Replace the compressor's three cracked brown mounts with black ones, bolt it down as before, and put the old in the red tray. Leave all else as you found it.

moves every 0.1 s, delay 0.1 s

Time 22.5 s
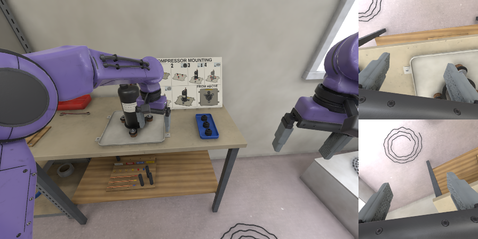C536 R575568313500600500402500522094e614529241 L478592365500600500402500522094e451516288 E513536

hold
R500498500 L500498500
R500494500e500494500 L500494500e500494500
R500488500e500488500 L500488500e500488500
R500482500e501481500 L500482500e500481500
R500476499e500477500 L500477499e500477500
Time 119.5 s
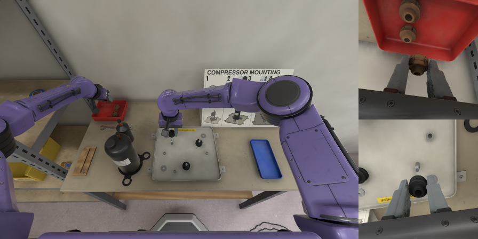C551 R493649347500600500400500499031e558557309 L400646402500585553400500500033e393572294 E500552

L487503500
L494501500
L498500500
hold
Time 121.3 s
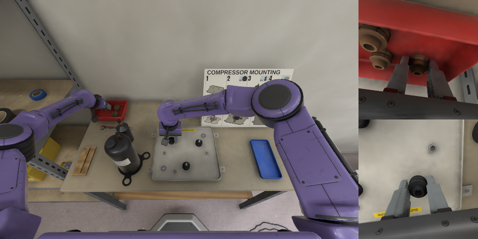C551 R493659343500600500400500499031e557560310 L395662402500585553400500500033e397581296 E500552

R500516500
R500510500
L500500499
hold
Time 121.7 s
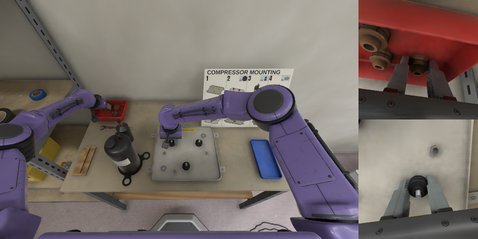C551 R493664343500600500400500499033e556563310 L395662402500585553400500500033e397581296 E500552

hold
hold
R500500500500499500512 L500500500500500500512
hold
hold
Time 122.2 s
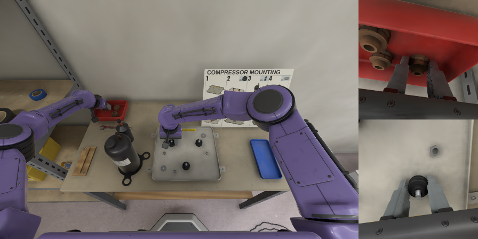C551 R493663343500600500400500499045e556563310 L395662402500585553400500500045e397581296 E500552

hold
R500498500 L501498500
R500490500 L501488500e495496497
R500479500 L501477500
R499471498500500501500 L503467499
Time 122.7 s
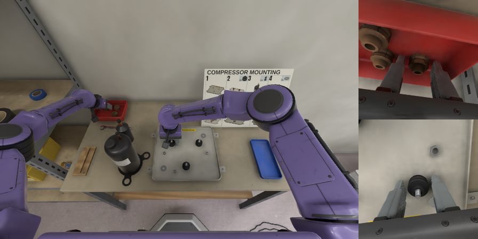C551 R493661343500600500400500499045e557561310 L395659402500585553400500500045e396579295 E500552

R496466495499500502460e510481497 L509464497500500500460
R489465489499498506460e512484498 L520463494500500500460
R480464483498497509467 L533464490499500500460
R472464476498495514500 L543467484498501499500
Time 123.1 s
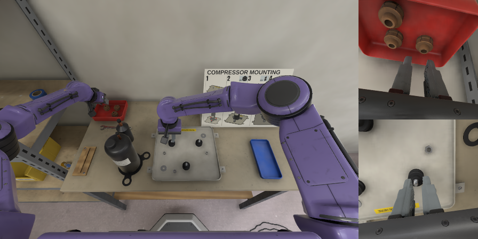C551 R490649341495600500400495497000e561554309 L400646401500585553400500499000e392570292 E500552

R466465470498494517500 L548469477497501498500e491477489
R464466467498493518500 L547472468495502497500
R464467468498493517500e513497499 L543474459493503496500
R468471472498494516500 L535479450490504495500
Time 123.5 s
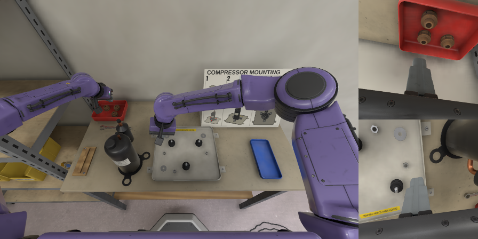C551 R478636330475597496404475490000e565550308 L416635392503587550400502501000e388562287 E500552

R473476476499496514500 L529483444488505493500
R480482482499497510500 L521487438486506492500
R486487487500498507500 L514491435484507491500e477501466
R492493493 L506495432483507490500e477508464
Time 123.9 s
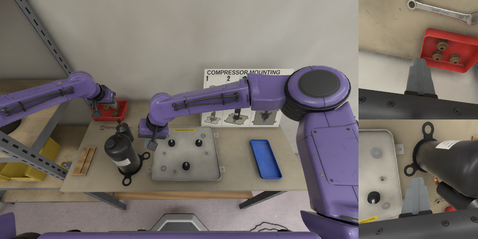C551 R468628322461592493410460485000e567550308 L426629371512592537401511506000e380559277 E500552

R497498497500499502500 L501497432483508489500e477512460
R499500500 L498498431483508489500e479515459
L497499432483508489500e482518459
R500500500 L497499436484507490500
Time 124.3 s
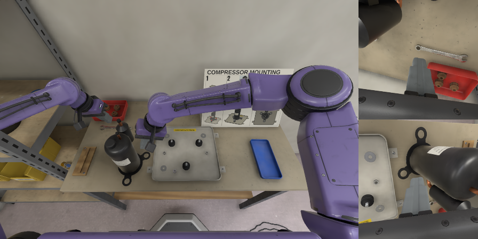C551 R467627320458591493411458484000e568550308 L427627346527595516404525512000e372564261 E500552

L497500442486507490500
L497499452488506491500
L498499463491505493500
L499499475493503495500
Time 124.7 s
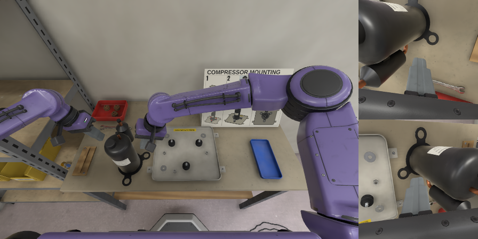C551 R467626320458591493411458484000e568550308 L425627326539592499409539514000e369570249 E500552

L499500484495502497500
hold
L500500497
hold
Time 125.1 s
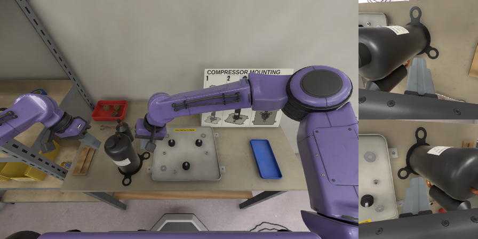C551 R467626320458591493411458484000e568550308 L425626320542591494411542514000e368572247 E500552

hold
R493500500 L508500500
R485500500 L515500500
R481500499 L519500500
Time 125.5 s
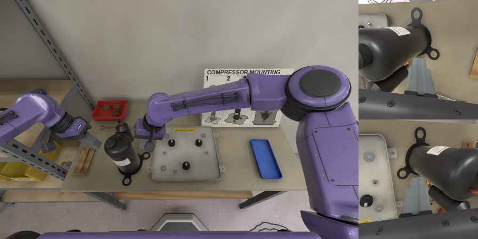C551 R465627320458591493411458484000e566550308 L427626320542591493411542514000e368571248 E500552

R482500499500501500500 L518500500
R486499499 L515500499
R489499499 L511500499
R492499499e494504501 L509500499
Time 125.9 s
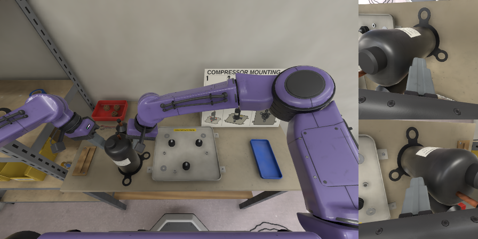C551 R459627320459591493410458485000e560550308 L433627320541591493410542514000e369569251 E500552

R491499499 L509500499
L510500499
hold
hold
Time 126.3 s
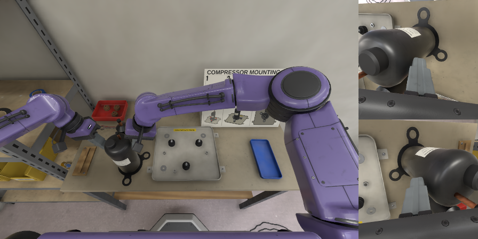C551 R459627320461592493410460485000e559551308 L433627320540592494409540514000e369569251 E500552

R490499498 L511500498
R489499498 L512500498
R489495497 L513496497
R490490496 L514492496
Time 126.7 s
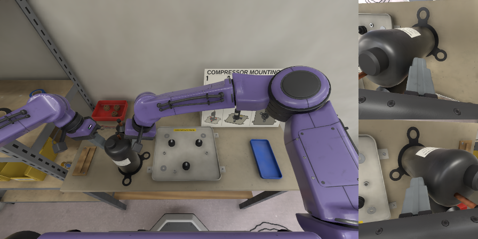C551 R459626320462592493409461485000e559550308 L433627320539592494409539514000e369569251 E500552

R490485496 L514486496
R490479495 L514481496
R490471495 L514473495
R491465495 L515467495
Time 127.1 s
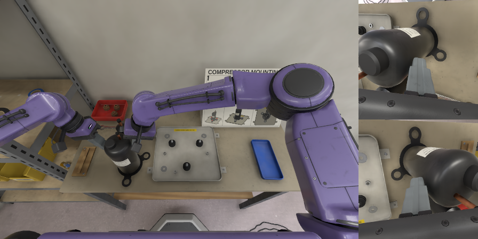C552 R460624318464593492408463485000e560547305 L434624318537592492409538514000e370568249 E500552

R492463495 L516466495
R494465496e509494499 L517468496
R496466498 L520469498
R499468499 L523470499
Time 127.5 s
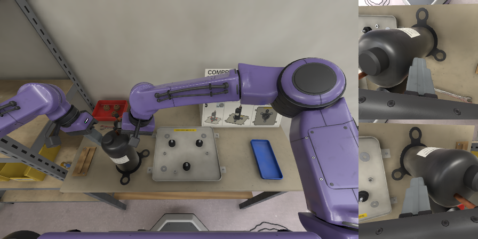C552 R461617319464593492408464485000e561545305 L435617318537593492408538514000e370567251 E500552

R506470500 L529472500
R512473500 L535475501
R517477502 L541480502
R520482503e530503499 L543484503e508488521
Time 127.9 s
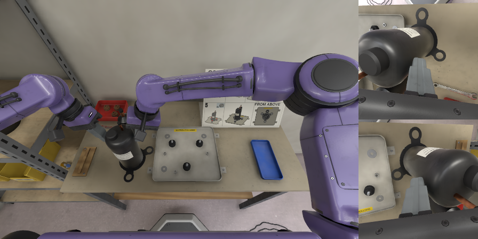C552 R468612320464593492408464485000e568542304 L442612320537593492408537514000e372562256 E500552

R521485504 L544486503
R520486504 L544487503
R520486503 L543486503
R520486502 L543486503
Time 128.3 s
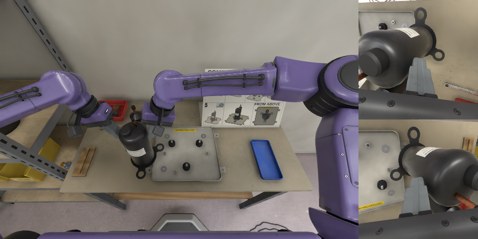C552 R479611323464593492408463485000e578543302 L453612323537593493408537514000e376557265 E500552

R521486502e530507495 L543486503
R521487503 L544486503
R521487504 L543486503
R520487504 L543486503
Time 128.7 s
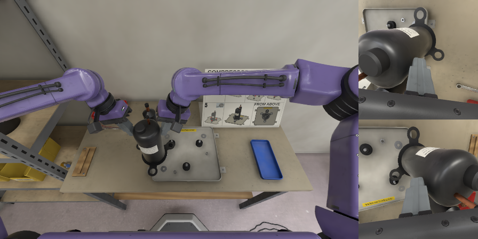C552 R491612326464593492408463485000e588544300 L464612326536593492408537514000e381552274 E500552

R520487503 L543485503e517493521
R520486502 L543485503
R520487502 L543485503
R520487503e525510490 L543485503
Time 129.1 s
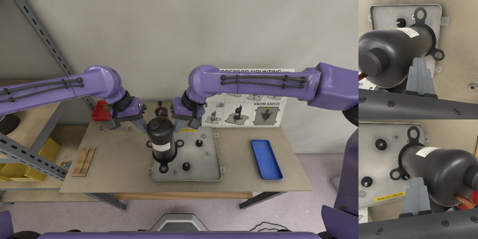C552 R502612329464593492408463485000e597546296 L475612329536593492408537514000e389548282 E500552

R519487503 L543485503
R519487503 L543485503
R517487502 L541485503
R515486502 L539484502e518500515
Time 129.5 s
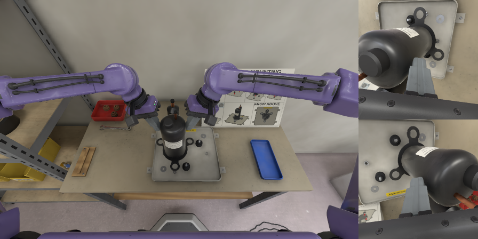C552 R513612331464593492408463485000e604548292 L486613331536593492408537514000e397545289 E500552

R511486501 L535483501
R507486500 L531483500
R502487499 L526484499
R498487497 L522484498
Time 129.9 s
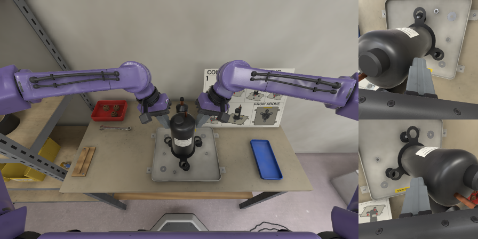C552 R520612333464593492408463485000e609549289 L493612333536593492408537514000e403545293 E500552

R495486497 L519484497
R493486496 L517483496
R492486496 L517483496
R492486496 L516484496
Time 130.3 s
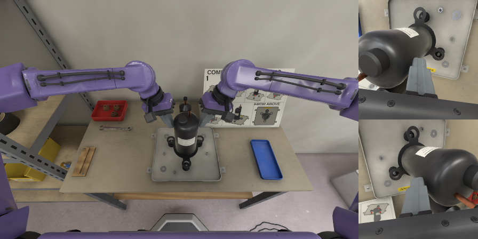C552 R522612334464593492408463485000e610550288 L496612334536593492408537513000e405544294 E500552

L515484496
L514484496
hold
hold
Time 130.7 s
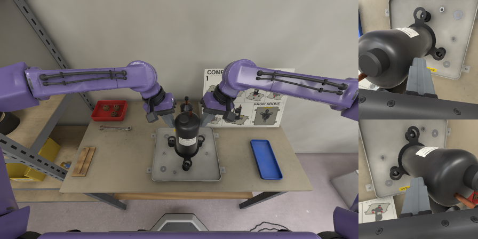C552 R523612334464593492408463485000e610550288 L496612334536593492408537514000e406544295 E500552

hold
R488486495 L512483496
R489487496 L512484497501501493500
R489492496e502507501 L512488498
R488497496e503509501 L512494497
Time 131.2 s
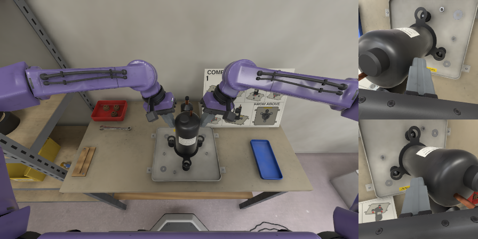C552 R523613335464593493408463485000e610550288 L496613334536593491408537514000e406545295 E500552

R488501496 L512499496
R488503496 L512501495
R488501495 L512500495
R488500494 L512498495
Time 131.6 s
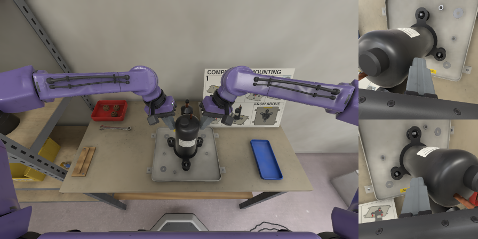C552 R523618335464593492408463485000e611553289 L496618334536593492408537514000e407546296 E500552

R489497495 L511496495
R490497495 L510495495
R491497495 L509495496e494509500
R493499497500501506500 L509497497
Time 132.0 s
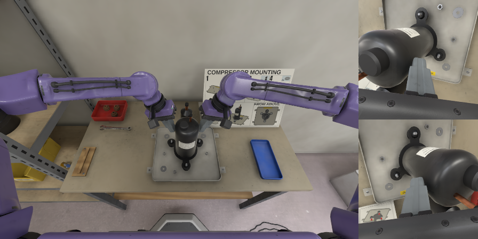C552 R523621335463592493409462485000e611554291 L497621335537593493409538515000e407548298 E500552

R494499498 L509497498
hold
hold
R499500499 L504498499
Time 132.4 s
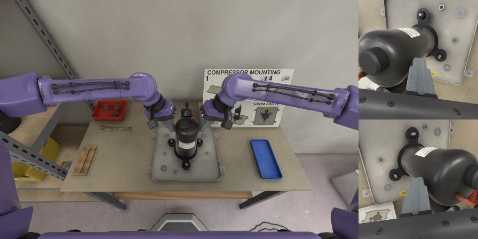C551 R523621336460592493410460486000e612555290 L497621336539592493409540514000e406549298 E500552

R505500500500499503500 L497500499
R515501501501498502500 L488500499501499497500
R524503502502495500500e514509489 L480502500502502499500
R522510506507484498500 L479508505506513501500
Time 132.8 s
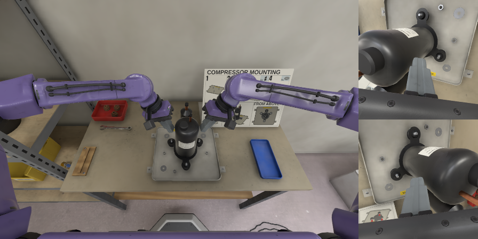C551 R527622336459591493411458483000e615557288 L493621335541591494410542515000e401550296 E500552

R515519511513472495500 L482517511511526504500e495515502
R509525516516462494500 L488524516515536506500e505518509
R505527517517458493500 L493527517517541507500e512518513
R504527517516457492500 L496528517516543508500e515518514
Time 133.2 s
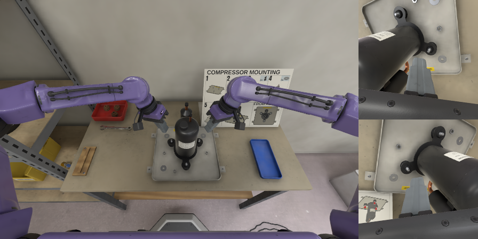C551 R532630341468594494425471441000e613562291 L488629340533594494423531555000e402556298 E500552

R504527516515457492540 L497527516515544508540
R504527516513456492500 L496527516514545509500
R504527516512456492500e484516514 L496527517513546509500
R504527516511455491500e484517513 L496528517511546509500
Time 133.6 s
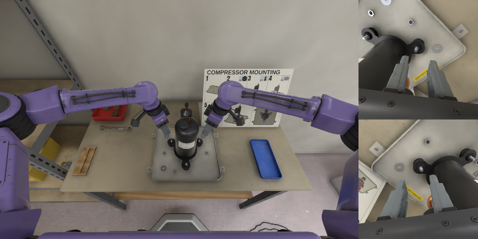C551 R533640347481598496468490406040e607567297 L486640346520598496465511593040e409563303 E500552

R504527516509455491500e483518513 L497528517509546509500
R503527516508455491500e481516513 L497527516508546509500e520521510
R503526516506456491500e481515511 L497526516506545509500e519521508
R503522514505462492500e482514510 L496523514504539508500e517519507
